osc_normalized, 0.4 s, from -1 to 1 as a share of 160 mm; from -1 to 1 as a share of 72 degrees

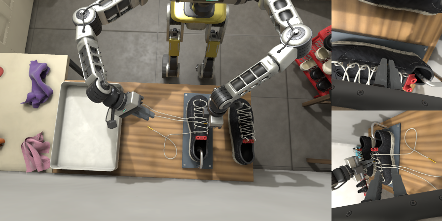R 568 -206 1086, 24 71 -67, 24 -71 -66, 20. L 568 48 958, 30 0 -95, 95 0 30, 3. Base. Camera 687 -129 1866, -18 -2 -98, -5 100 -1

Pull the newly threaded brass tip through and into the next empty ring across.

[-0.024, 0.243, 0.063, 0.000, 0.007, 0.000, 0.63, -0.005, 0.125, 0.030, 0.000, 0.000, 0.000, 1.00, 0.000, 0.000, 0.000]
